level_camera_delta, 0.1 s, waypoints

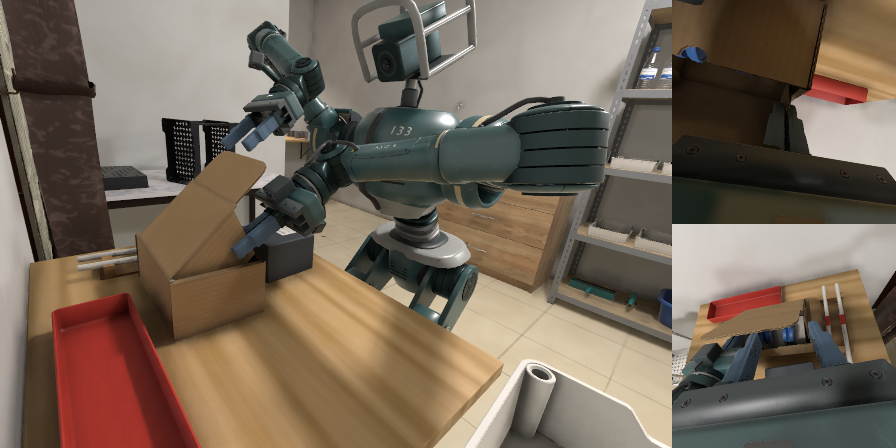R -168 54 586, -50 61 -62, -73 8 68, 59. L -123 184 422, -64 53 -56, 67 3 -74, 3. Base. Camera 296, 2 31 95, 100 -8 0

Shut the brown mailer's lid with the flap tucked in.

R456484447502483484519 L499500500500499500502 B500500500
